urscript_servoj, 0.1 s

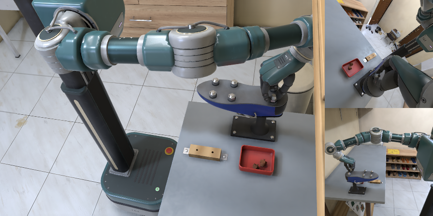R joints 97 4 -115 42 -61 115 12, 585 -60 206, 1 -1 -100, -91 -41 0, 5, tips 15 33 125, 16 61 126, 7 44 64, -10 43 57, -22 42 52. Torso joints 723. Base. Camera 546 -635 896, -29 55 -78, 95 28 -16
servoj([1.6893, 0.0636, -1.9985, 0.7388, -1.0585, 2.0121, 0.2136])
rq_move(243)
set_thumb([0.015, 0.033, 0.125])
set_index([0.016, 0.061, 0.126])
set_middle([0.007, 0.044, 0.064])
set_ring([-0.010, 0.043, 0.057])
set_little([-0.022, 0.042, 0.052])
set_torso([0.723])
set_base([0.000, 0.000, 0.0000])

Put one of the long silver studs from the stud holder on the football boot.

servoj([1.6591, 0.1305, -1.9441, 0.6826, -0.8763, 1.9467, 0.6213])
rq_move(255)
set_thumb([0.017, 0.047, 0.121])
set_index([0.018, 0.049, 0.122])
set_middle([0.007, 0.045, 0.063])
set_ring([-0.010, 0.043, 0.056])
set_little([-0.021, 0.042, 0.052])
set_base([0.000, 0.000, 0.0003])
